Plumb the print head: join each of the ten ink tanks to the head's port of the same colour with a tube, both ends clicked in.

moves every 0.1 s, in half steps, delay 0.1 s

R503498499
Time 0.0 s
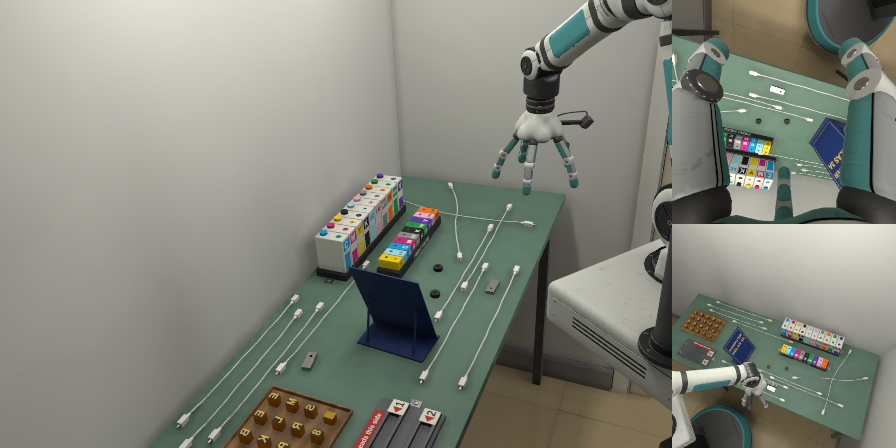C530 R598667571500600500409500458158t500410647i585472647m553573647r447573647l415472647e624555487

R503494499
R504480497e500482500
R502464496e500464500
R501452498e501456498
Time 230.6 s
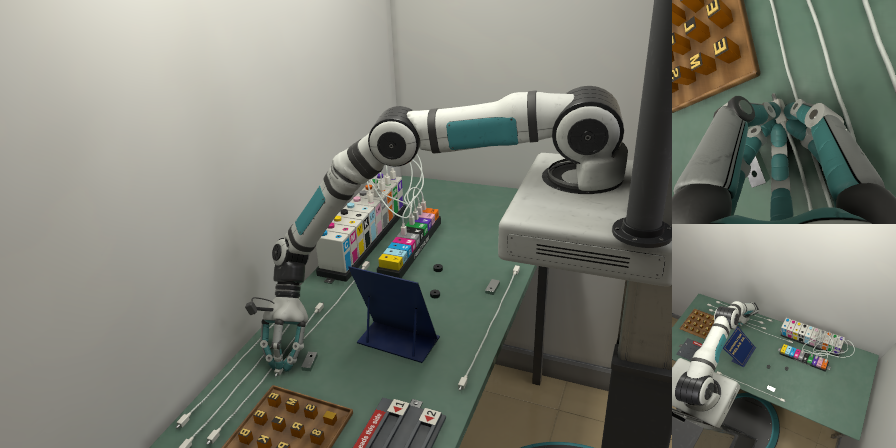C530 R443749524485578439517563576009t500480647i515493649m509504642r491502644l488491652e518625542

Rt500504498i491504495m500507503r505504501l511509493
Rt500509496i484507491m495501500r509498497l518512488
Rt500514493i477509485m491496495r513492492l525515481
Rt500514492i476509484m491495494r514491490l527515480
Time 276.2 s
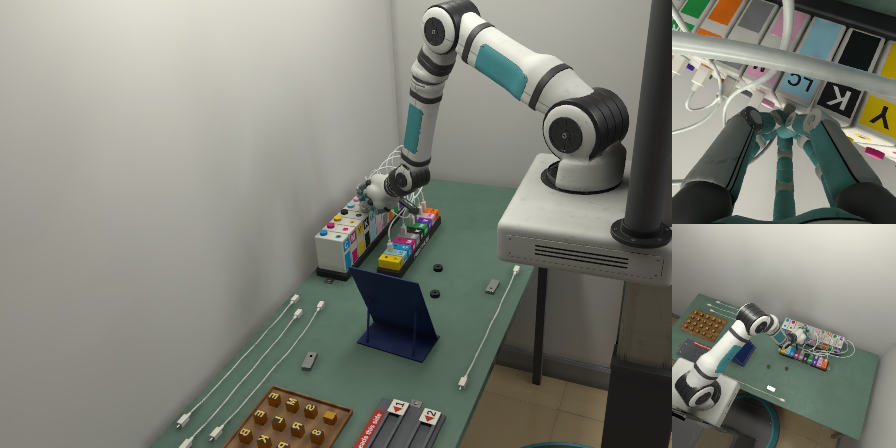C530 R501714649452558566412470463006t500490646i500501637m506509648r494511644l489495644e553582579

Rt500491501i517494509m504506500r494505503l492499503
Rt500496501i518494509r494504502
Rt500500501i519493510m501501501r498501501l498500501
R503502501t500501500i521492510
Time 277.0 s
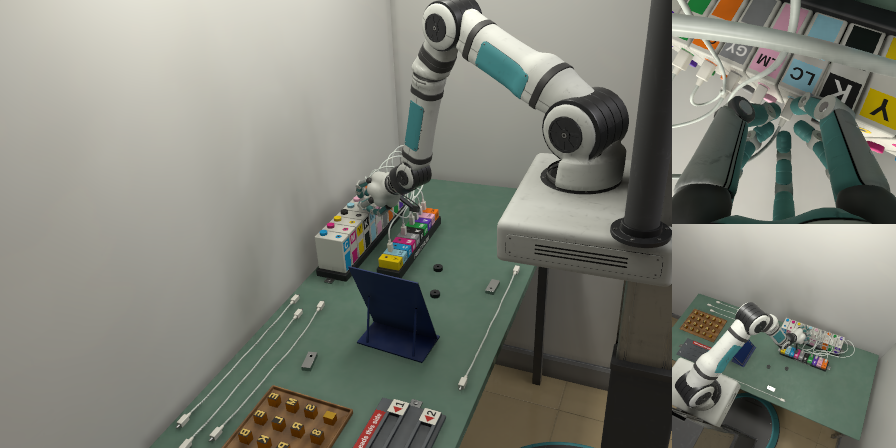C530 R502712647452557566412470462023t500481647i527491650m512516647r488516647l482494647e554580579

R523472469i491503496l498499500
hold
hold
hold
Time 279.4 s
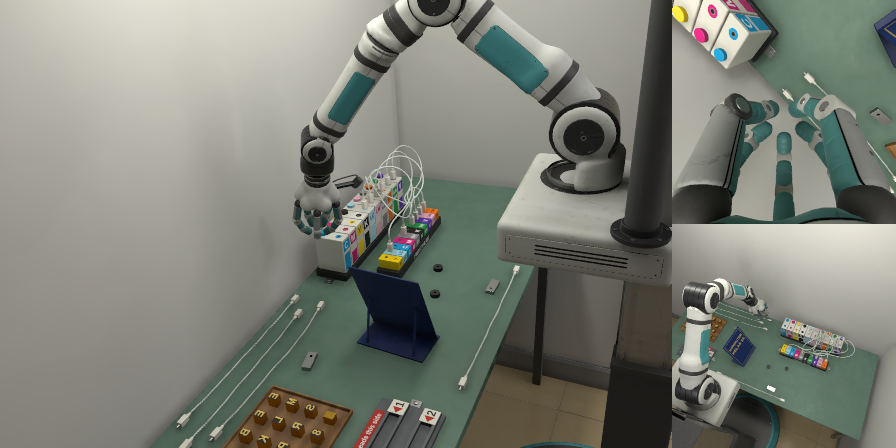C530 R469694579489596526440514421028t500478647i521493647m513517647r487518647l479493647e540560538

R474544455518486472500
R476550458518486474500
R477558460521490474500
R480564463524490475500
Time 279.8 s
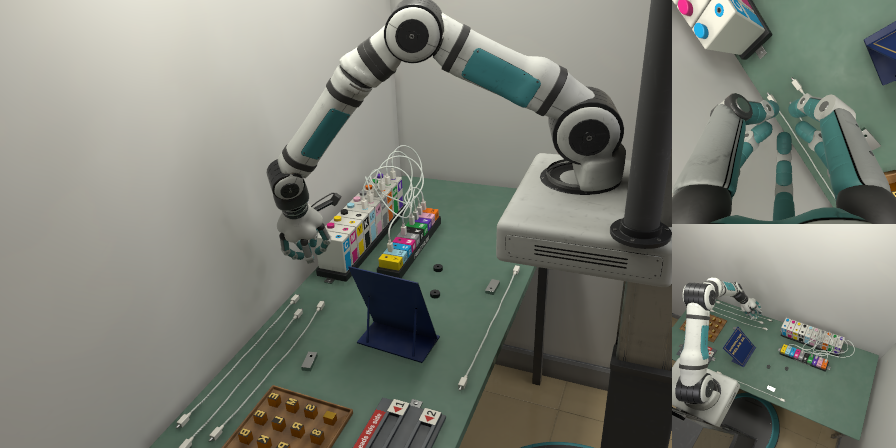C530 R462704568508592539456538418028t500478647i521493647m513517647r487518647l479493647e528573530

R483574468525492477500
R485580474525494482500
R494578487519494489500
R501566502511496495500
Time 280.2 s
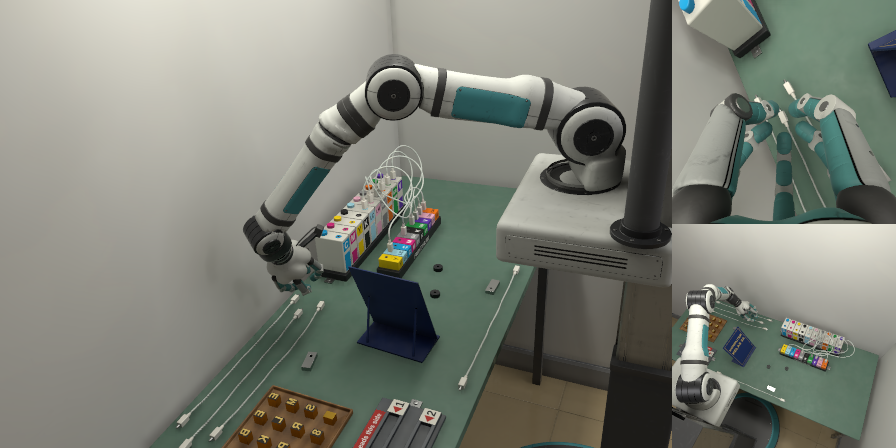C530 R458720561521580556470559425028t500478647i521493647m513517647r487518647l479493647e517597521

R503538505
R504512503
hold
hold
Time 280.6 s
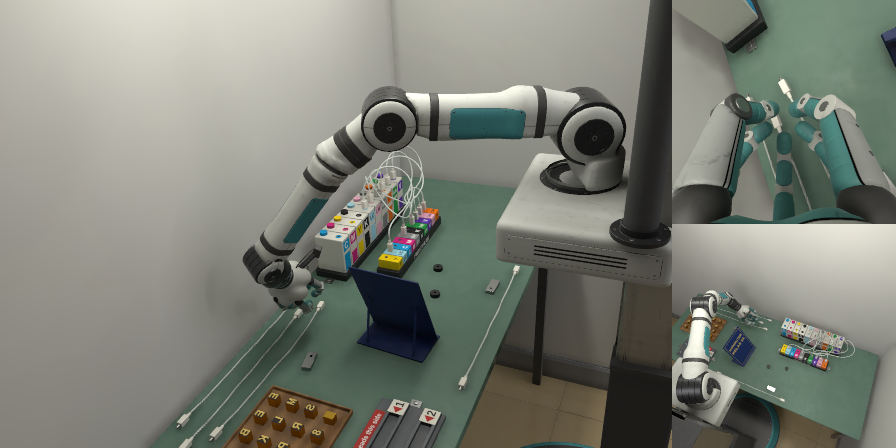C530 R458730561523577560473564428028t500478647i521493647m513517647r487518647l479493647e515608520

hold
hold
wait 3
R511514519500502500500
R518534538
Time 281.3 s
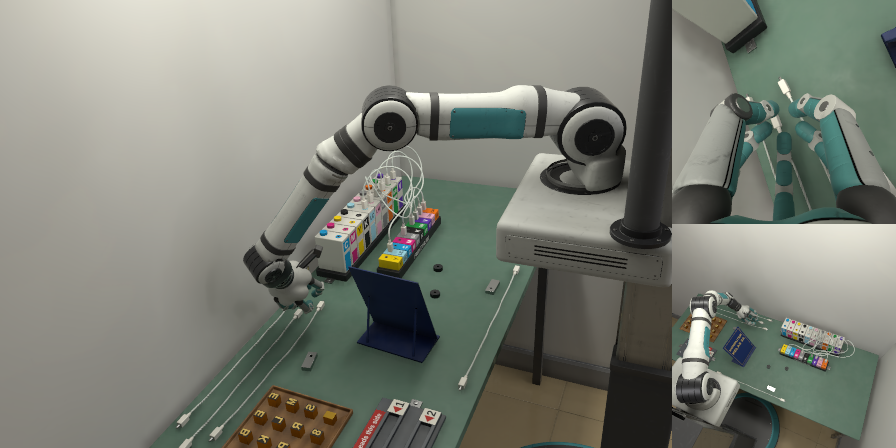C530 R458730561522577560473564428028t500478647i521493647m513517647r487518647l479493647e515607520

R522542545500504500500
R519540544
R521538543500502500500
R521540539500502500500
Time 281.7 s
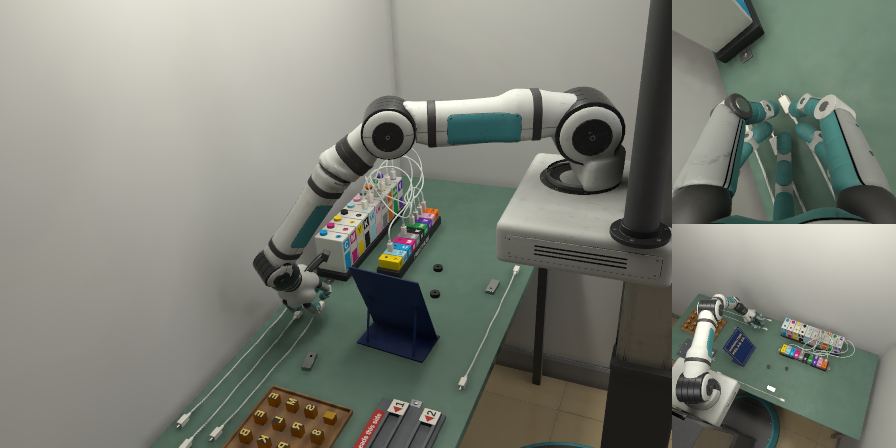C530 R462740571524577559471564429028t500478647i521493647m513517647r487518647l479493647e515614526

R513542527
R508546512
R504538503
R506534504m500506502r498505502
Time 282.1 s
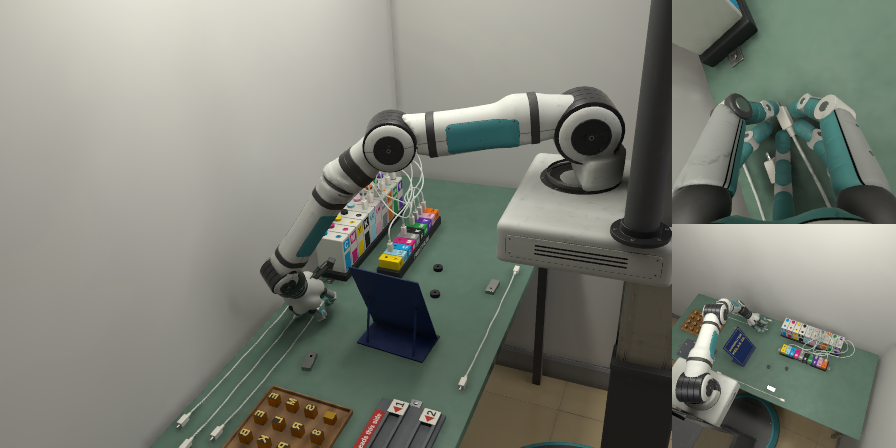C530 R463748575524577559470564429020t500478647i521493647m513510644r489511643l479493647e515622529

R510530506m502510504r497510505
R511528508t500503500i498501500m498511505r498510506l502501500
Rt500506500i495502500m496508505r501507506l505502500
Rr501507506
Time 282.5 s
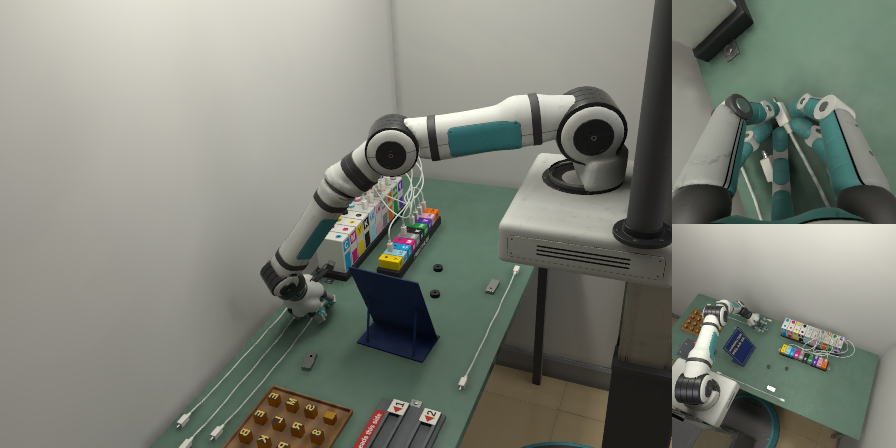C530 R463749575523578558470563428016t500478647i521493647m514505642r490506641l479493647e515624529

Rt500501499i494503499m497510505r500508505l505502500
Ri493503499m499513505r498511505l506502500
Rl506502499
Ri492504498l507503498
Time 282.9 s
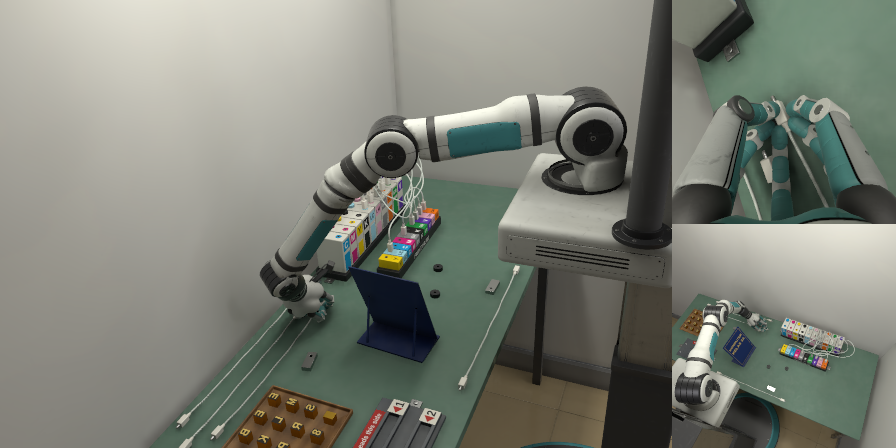C530 R463749575524578559470563429012t500479647i518492649m512503642r491503642l484494648e515625529

Ri491505498l508504498
Rl508504498
Ri496505498l509504498
Rl510505500
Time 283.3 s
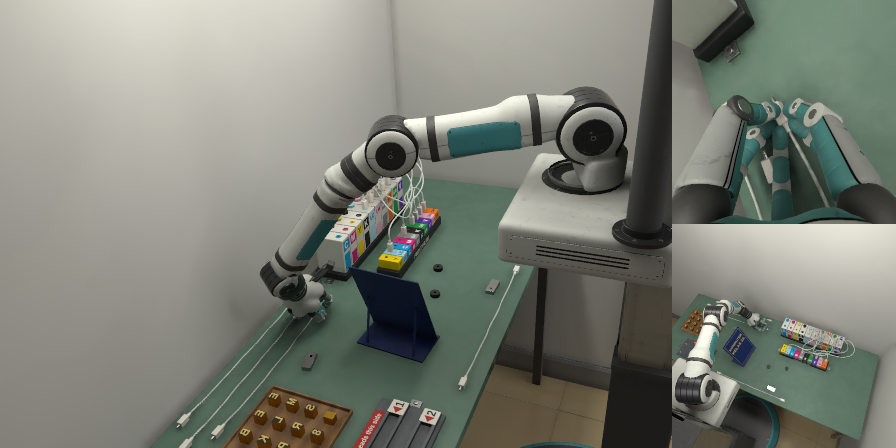C530 R463749575524578558470563428012t500480647i515492649m513503642r492504642l486493649e515625529

Rl511506499
Ri494505497m497510504r499508504
Rt500506497i486508492m493504500r503502500l513509489
Rt500511494i478510487m489498496r507497496l519511483
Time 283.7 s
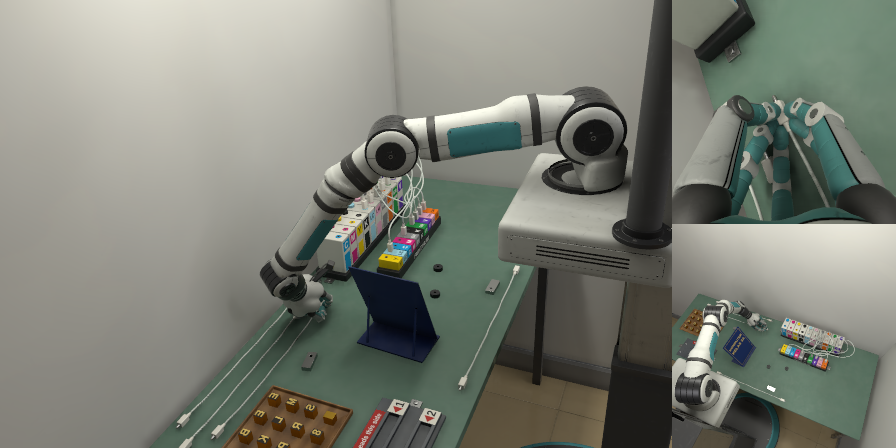C530 R463749575524577559470563429012t500481646i515492649m513504642r492505642l491493652e515625529

Rt500513493i475511483m486495493r510493493l524513479
R514522507r509494494
R512510506l524512482
R512494506m488495494
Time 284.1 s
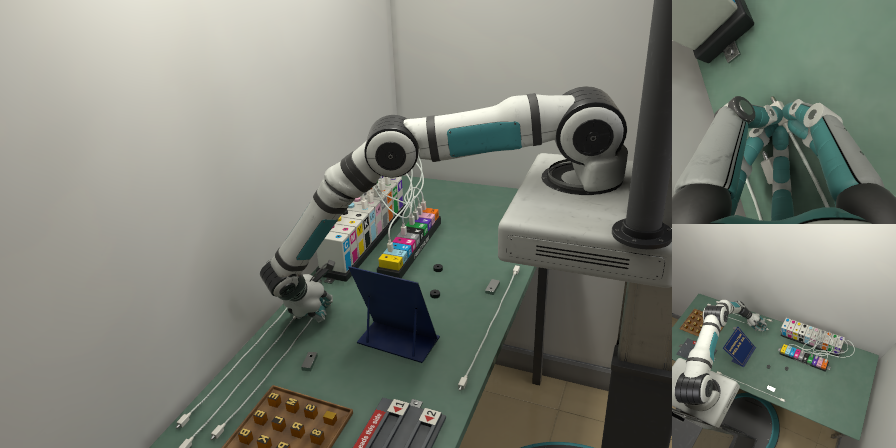C530 R463749575524577558470563429008t500485644i513493648m511504642r492504642l490493649e515625529

R512470506
R506444504
R504430498
R504436498
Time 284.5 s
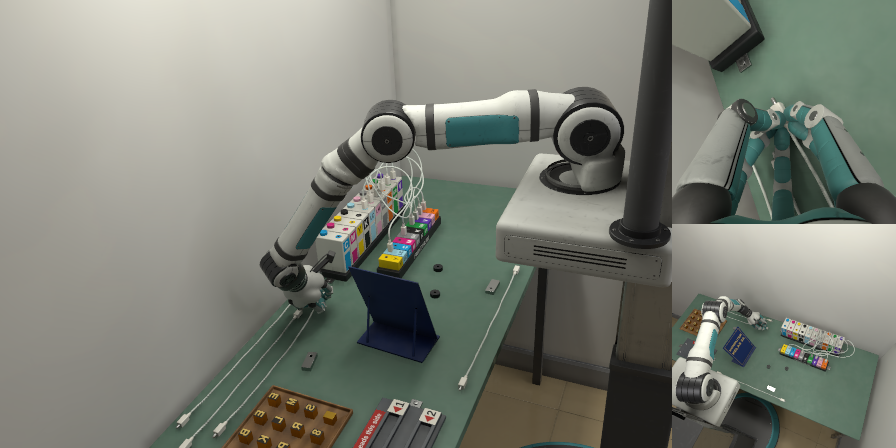C530 R464741576524577559470564429005t500490642i513495648m510507643r492507643l489496649e515617529

R503460501
hold
R503498501
hold
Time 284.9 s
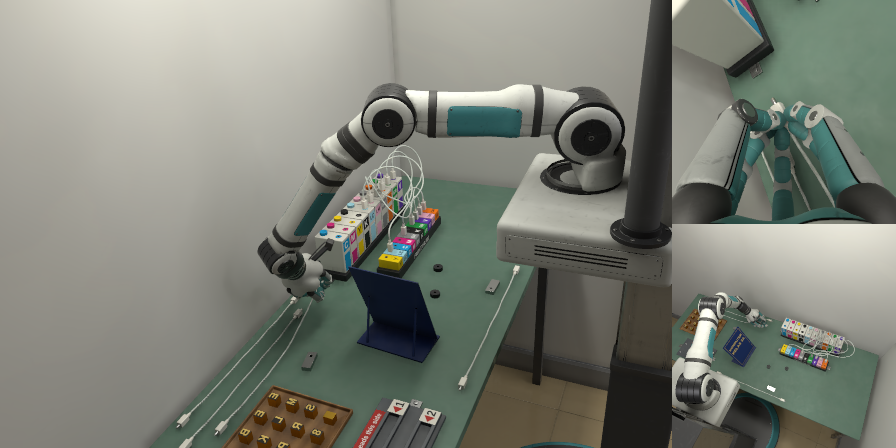C530 R464735576524577559471564429005t500490641i513495648m510507643r492507643l489496649e515609529

R504494500
R514472507499502503500
R525446515497502504500
R539426521494504510500
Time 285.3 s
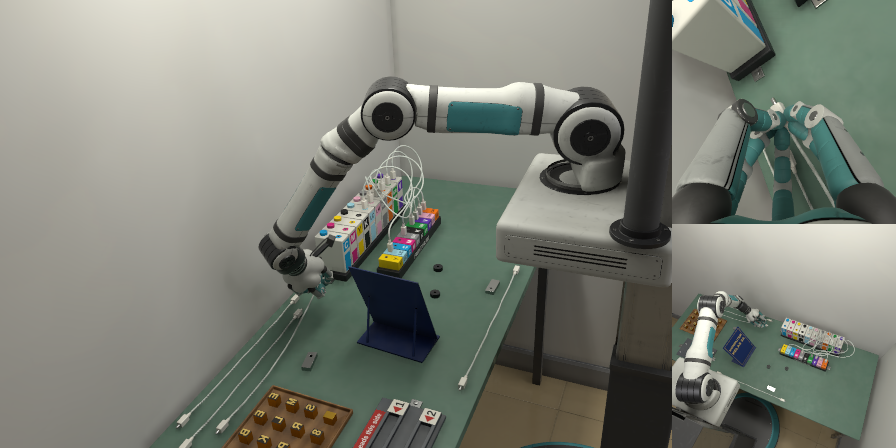C530 R465732576524577559470564429005t500490641i513495648m510507643r492507643l489496649e516606529

R550416527491510518500
R558412530489514523500
R561416531490514525500
R561422531488516526500
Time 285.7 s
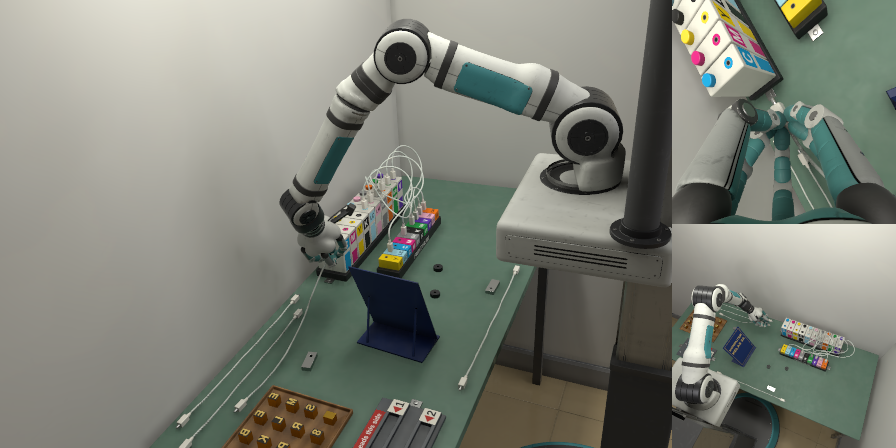C530 R476712583516584551456553428005t500490641i513495648m510507643r492507643l489496649e525581535

R564430527488518526500
R568440525489518528500
R570448522488518526500
R573458518490520525500
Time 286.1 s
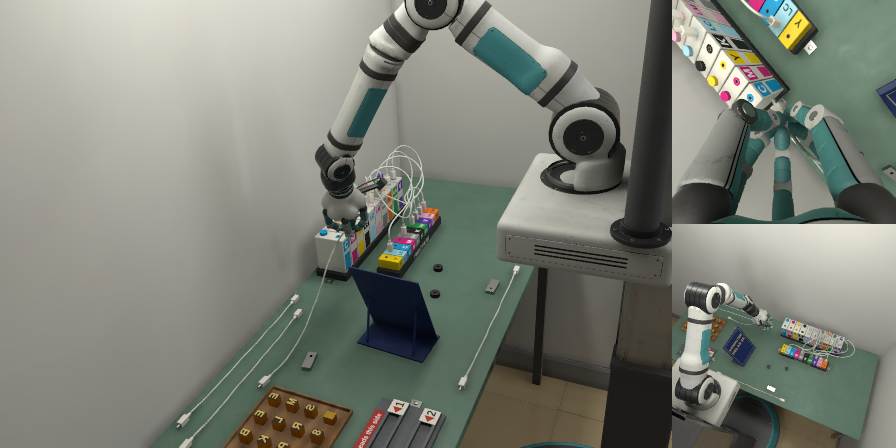C530 R490698588504591542437535431005t500490641i513495648m510507643r492507643l489496649e541560539

R575466518490522525500
R576472515487522524500
R575478513488522521500
R576484510488524521500
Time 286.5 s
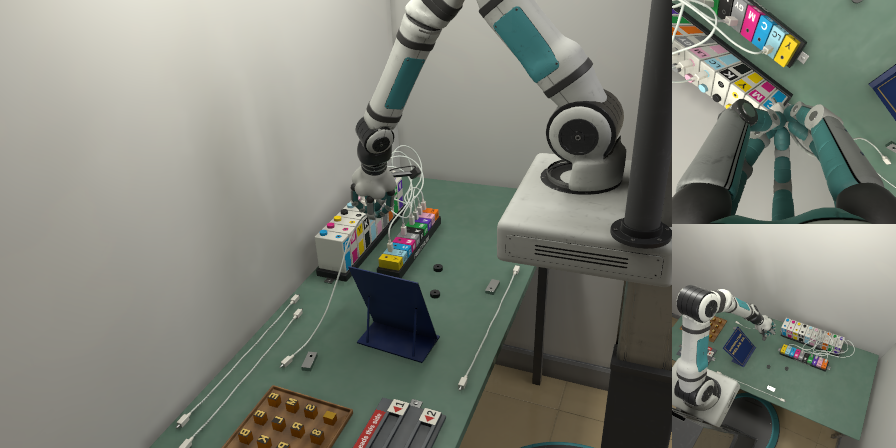C530 R506691591492594534421515440005t500490641i513495648m510507643r492507643l489496649e557548542

R578488510488524521500
R581492508489522523500
R584496509489522523500
R585498511488524521500
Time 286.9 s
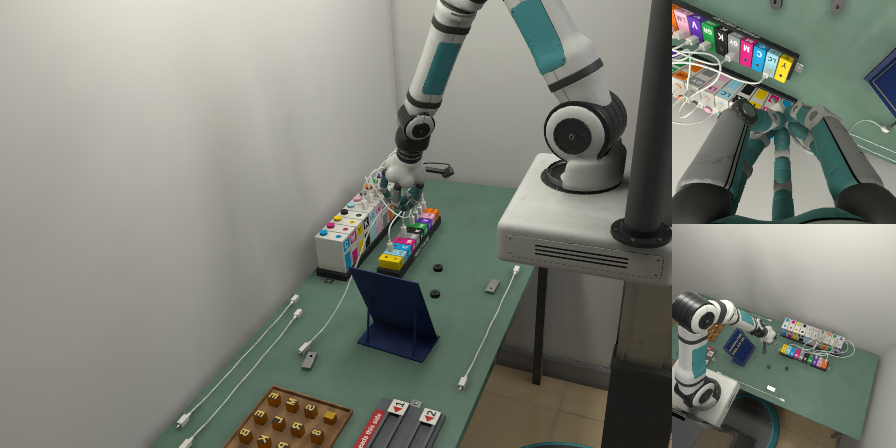C530 R523689593481594528411496455005t500490641i513495648m510507643r492507643l489496649e570541543

R582500514490526520500
R577506517490528520500
R569510520490528520500
R559516527492528520500
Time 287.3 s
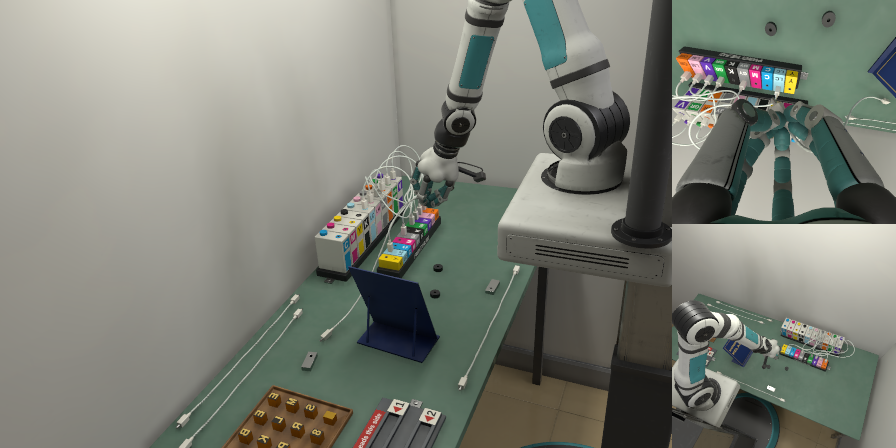C530 R540690596471592525406478475005t500490641i513495648m510507643r492507643l489496649e580539546

R551522533493528519500
R542526537493528519500
R531532543492528520500
R521538548492526521500
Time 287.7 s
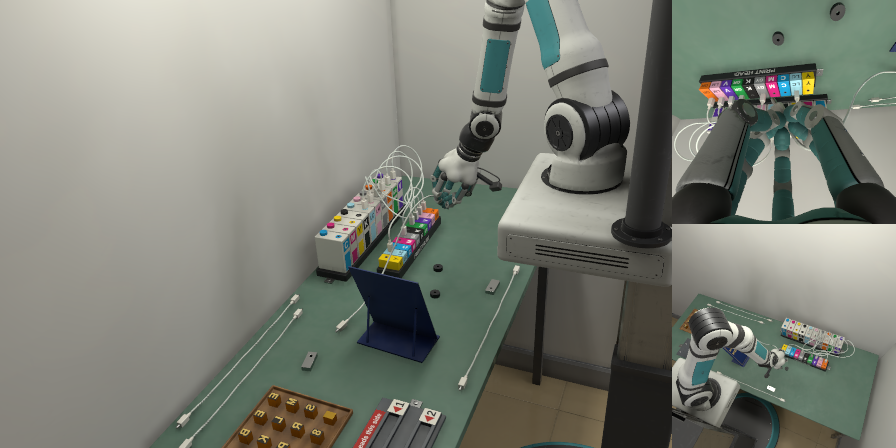C530 R550695604463589527407462497005t500490641i513495648m510507643r492507643l489496649e585542556

R512544554493524523500
R503548558494524525500
R495552560495522527500
R486556564496518529500
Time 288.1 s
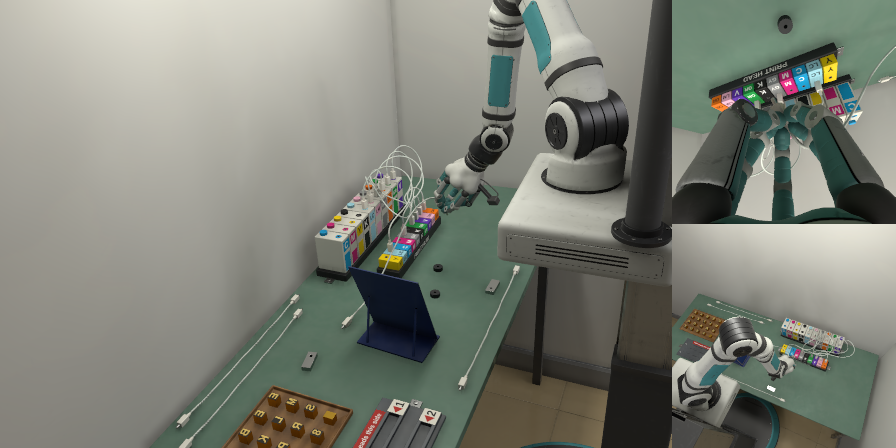C530 R551706616452583530417446516005t500490641i513495648m510507643r492507643l489496649e587553573

R479558568499516531500
R471558569500514533500
R462558569502510532500
R451550565506506531500
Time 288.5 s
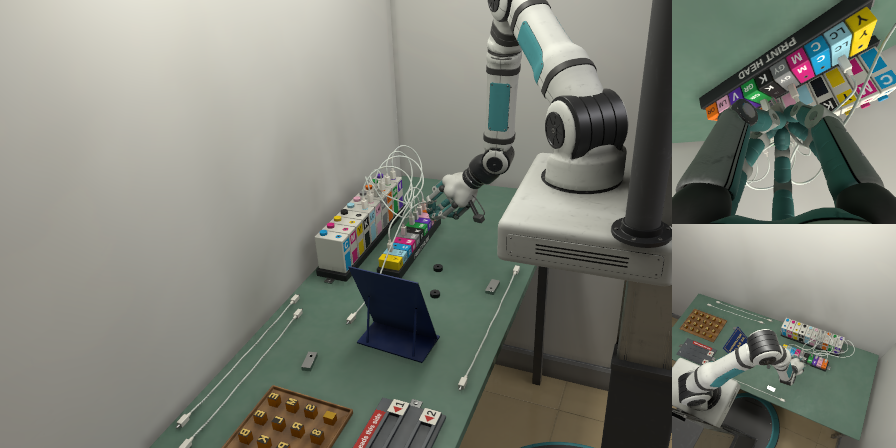C530 R545719632437570535435429526005t500490641i513495648m510507643r492507643l489496649e588572590

R444540560506502526500
R445524544505500515500
R455512526
R473502513
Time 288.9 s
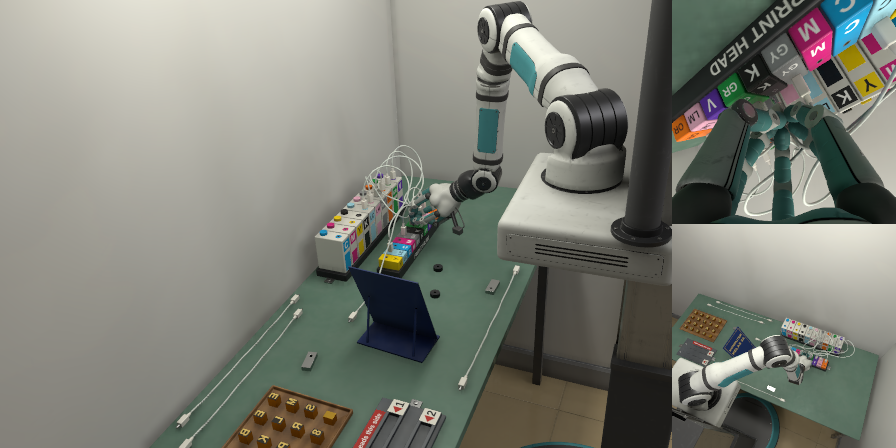C530 R533727644428558538447419524005t500490641i513495648m510507643r492507643l489496649e585590598

hold
hold
hold
hold
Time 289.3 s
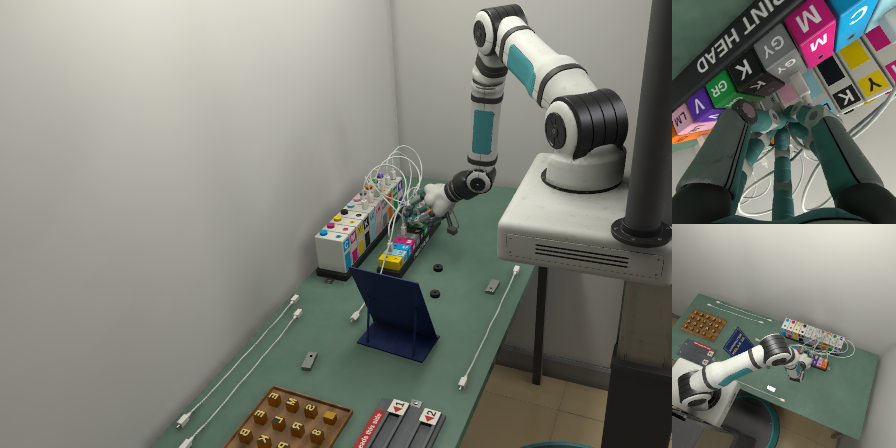C530 R531727645428558538447419524005t500490641i513495648m510507643r492507643l489496649e582591598

hold
R500498496
R499498494
hold
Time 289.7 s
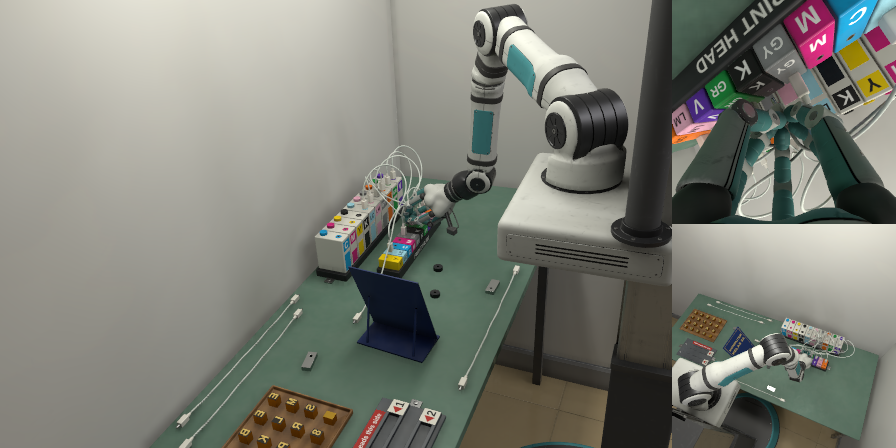C530 R531727645428558538447419524005t500490641i513495648m510507643r492507643l489496649e582591598

hold
hold
hold
hold
R501504497502500504500
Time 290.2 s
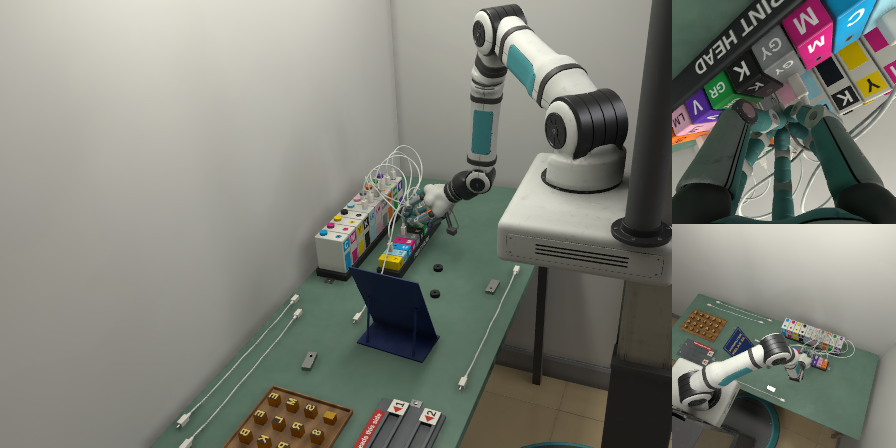C530 R531727645428558538447419524005t500490641i513495648m510507643r492507643l489496649e582591598

R501512497503500505500
R503514496
R503512496501500502500
R502512495502500504500
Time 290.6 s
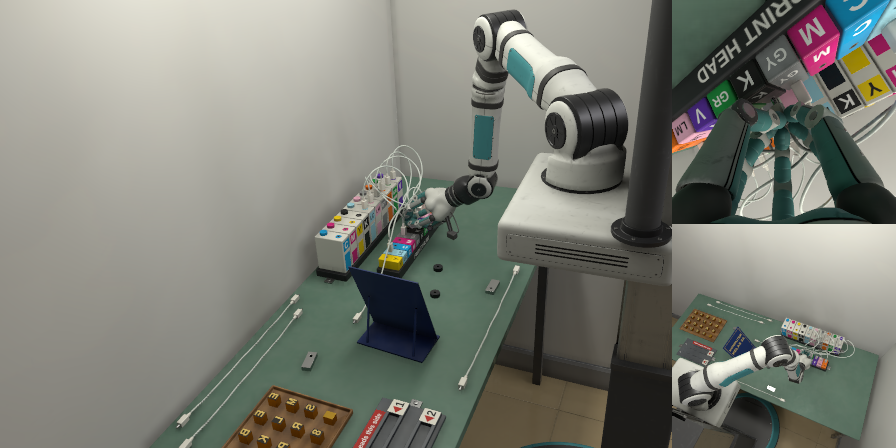C530 R531730645427556539449417523005t500490641i513495648m510507643r492507643l489496649e582595599

R502512495502500504500
R502510495t500503499m489491492r510490492
hold
Ri476507485
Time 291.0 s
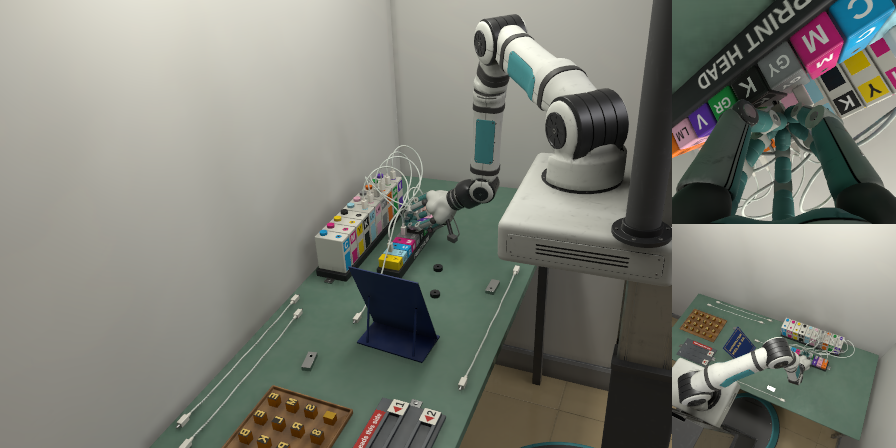C530 R531731644425553540451416522005t500491641i513496648m510508643r493508643l489497649e583597600

hold
R501508497t500505497i473508481m486488489r512486489l528509479
R502514495500500500500t500511493i466510473m482482482r516481482l535511471
R501520493501500502500i465511472m482481481r517480481l537511470
R503524492499500503500t500510493
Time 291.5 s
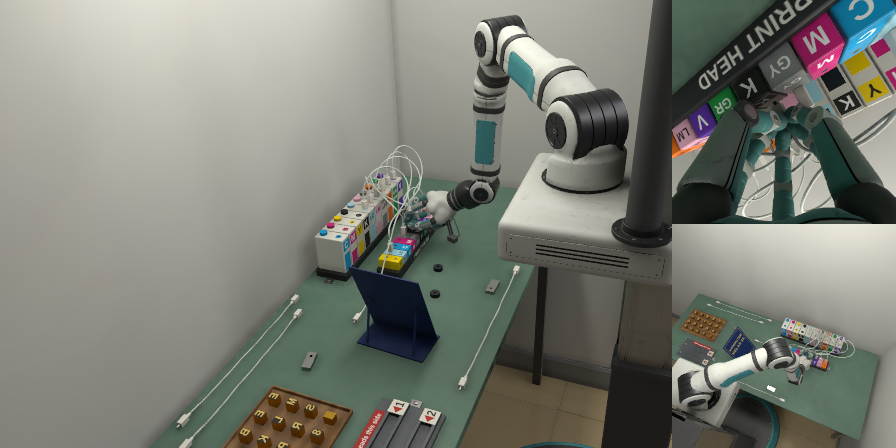C530 R531731644425553540452415521005t500493640i512497648m510508644r492508644l489497649e583598600

R503526492499500503500m482480481r517479480l538510470
R503524492499500503500
R504524489t500503498
R504524489l539510470
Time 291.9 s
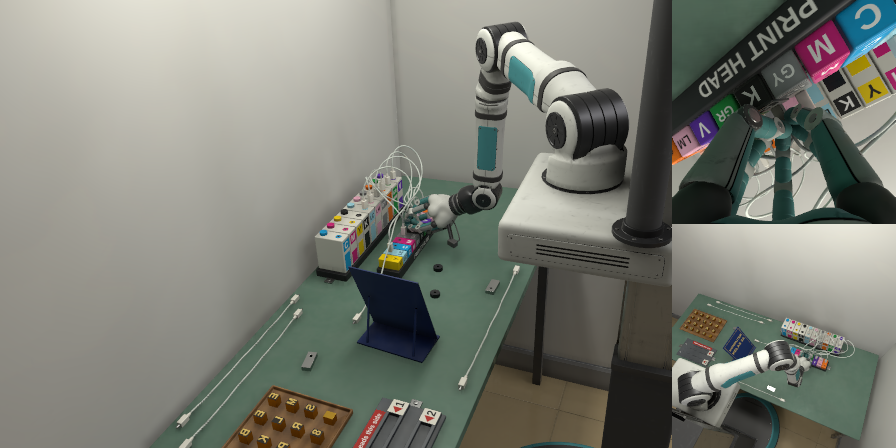C530 R531732644422548541456412520000t500500636i512498648m509509644r492509644l489498649e584602601

R504524489496500497500i466509472r518478480
Rl540510470
Rt500502499i465509472m482478480r518477479l540510470
Rl541510470
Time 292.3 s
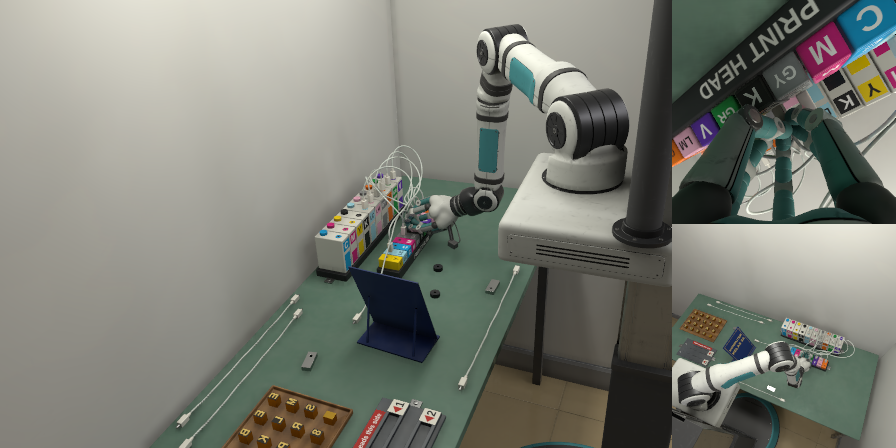C530 R532733644422547541457412519001t500500635i512499648m509510644r492509645l489499650e584603601

hold
Rl542510469
Rt500502499l543510469
R499522489i464508471m481477479
